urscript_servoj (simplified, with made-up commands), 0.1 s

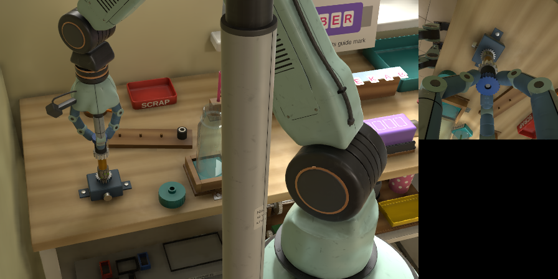R joints -24 23 109 -4 41 45, 415 189 156, 0 0 -100, 95 -31 0, 23, tips 0 -19 146, 15 11 146, -19 8 146. Torso joints 289. Base. Camera -378 503 889, 60 -45 -66, -56 -83 5
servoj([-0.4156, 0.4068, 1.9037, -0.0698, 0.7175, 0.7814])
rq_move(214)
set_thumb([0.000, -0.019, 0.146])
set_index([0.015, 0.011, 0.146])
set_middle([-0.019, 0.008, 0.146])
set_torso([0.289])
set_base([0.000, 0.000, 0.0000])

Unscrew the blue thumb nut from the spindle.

servoj([-0.4126, 0.4051, 1.9047, -0.0684, 0.7183, 0.6892])
rq_move(240)
set_thumb([0.000, 0.001, 0.135])
set_index([-0.007, -0.005, 0.130])
set_middle([0.008, -0.004, 0.129])
set_base([0.000, 0.000, -0.0001])
